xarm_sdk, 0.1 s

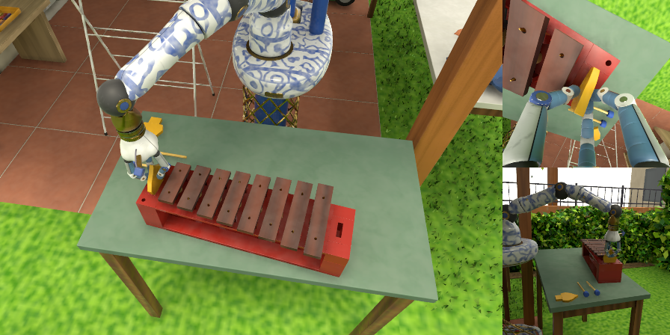R 614 -235 166, 1 8 -100, -13 -99 -8, 10, tips 0 -19 146, 8 7 144, -6 7 145. Base. Camera 1114 103 901, -60 -9 -79, -16 99 0
arm.set_servo_cartesian([613.5, -235.0, 165.5, -175.6, 0.2, -7.7])
arm.set_gripper_position(60)
arm.move_thumb(0.0, -19.4, 146.5)
arm.move_index(8.0, 6.6, 143.9)
arm.move_middle(-6.5, 6.7, 144.8)
base.move(0.0, 0.0, 0.0)

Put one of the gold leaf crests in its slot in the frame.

arm.set_servo_cartesian([613.7, -235.0, 168.2, -175.6, 0.2, -7.7])
arm.set_gripper_position(83)
arm.move_thumb(0.0, -21.2, 146.4)
arm.move_index(10.0, 7.6, 143.9)
arm.move_middle(-9.5, 7.7, 144.7)
